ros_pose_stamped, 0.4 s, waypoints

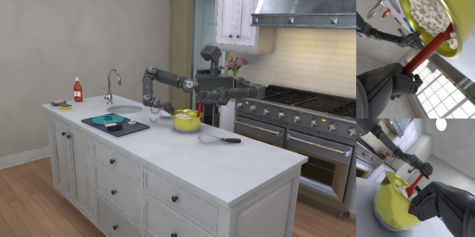R 374 -385 110, 30 53 -79, 39 69 61, 0, tips 13 31 104, 19 40 105, 6 43 104, -8 37 47, -18 35 42. L 514 -235 235, 81 -59 -3, 59 81 3, 0, tips 29 -55 86, 18 -36 54, 5 -34 54, -8 -32 49, -18 -31 46. Base. Camera 2445 -728 711, -94 17 -29, 18 98 2
right_pose: {position: {x: 0.3744, y: -0.3851, z: 0.1099}, orientation: {x: 0.239, y: 0.915, z: 0.313, w: 0.083}}
right_gripper: {position: 0.0000}
right_thumb: {thumb_x: 0.0134, thumb_y: 0.0307, thumb_z: 0.1040}
right_index: {index_x: 0.0188, index_y: 0.0402, index_z: 0.1046}
right_middle: {middle_x: 0.0056, middle_y: 0.0431, middle_z: 0.1043}
right_ring: {ring_x: -0.0082, ring_y: 0.0366, ring_z: 0.0468}
right_little: {little_x: -0.0181, little_y: 0.0347, little_z: 0.0423}
left_pose: {position: {x: 0.5142, y: -0.2353, z: 0.2354}, orientation: {x: 0.234, y: 0.679, z: -0.205, w: 0.665}}
left_gripper: {position: 0.0000}
left_thumb: {thumb_x: 0.0291, thumb_y: -0.0548, thumb_z: 0.0860}
left_index: {index_x: 0.0175, index_y: -0.0356, index_z: 0.0538}
left_middle: {middle_x: 0.0049, middle_y: -0.0342, middle_z: 0.0536}
left_ring: {ring_x: -0.0084, ring_y: -0.0316, ring_z: 0.0492}
left_little: {little_x: -0.0184, little_y: -0.0310, little_z: 0.0456}
base: {forward: 0.0000, left: 0.0000, turn_left: 0.000}

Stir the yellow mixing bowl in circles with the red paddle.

right_pose: {position: {x: 0.3740, y: -0.3856, z: 0.1108}, orientation: {x: 0.240, y: 0.915, z: 0.315, w: 0.083}}
right_thumb: {thumb_x: 0.0229, thumb_y: 0.0614, thumb_z: 0.0872}
right_index: {index_x: 0.0137, index_y: 0.0217, index_z: 0.0935}
right_middle: {middle_x: 0.0032, middle_y: 0.0289, middle_z: 0.0943}
right_ring: {ring_x: -0.0083, ring_y: 0.0367, ring_z: 0.0466}
right_little: {little_x: -0.0178, little_y: 0.0347, little_z: 0.0422}
left_pose: {position: {x: 0.4199, y: -0.2471, z: 0.2350}, orientation: {x: 0.252, y: 0.672, z: -0.213, w: 0.663}}
left_thumb: {thumb_x: 0.0289, thumb_y: -0.0552, thumb_z: 0.0857}
left_index: {index_x: 0.0175, index_y: -0.0353, index_z: 0.0533}
left_middle: {middle_x: 0.0045, middle_y: -0.0347, middle_z: 0.0534}
left_ring: {ring_x: -0.0083, ring_y: -0.0329, ring_z: 0.0482}
left_little: {little_x: -0.0198, little_y: -0.0354, little_z: 0.0408}
